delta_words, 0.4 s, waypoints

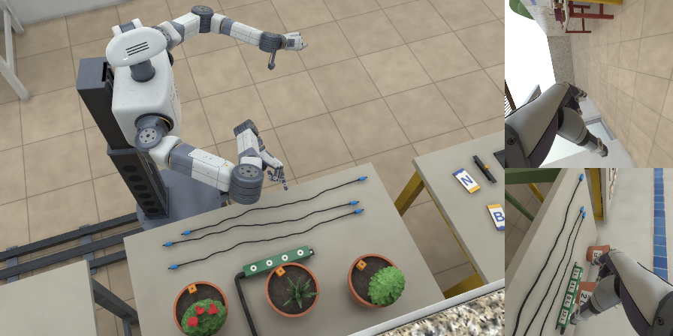R 50 1400 705, -9 64 -76, 99 0 -11, 72, tips 15 -12 123, 15 106 124, 6 44 74, -10 40 66, -21 39 60. L 172 1417 1441, 9 65 76, -99 0 11, 72, tips 15 12 123, 15 -106 124, 6 -44 75, -10 -40 66, -21 -39 60. Base. Camera 1540, -1 87 49, 100 1 0

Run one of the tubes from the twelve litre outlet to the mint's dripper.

R near 1 tipaway 0 close 1t500500500i500500500m500500500r500500500l500500501 L near 1 tipaway 0 close 1t500500500i500500500m500501501r500500500l500500501 B517504378
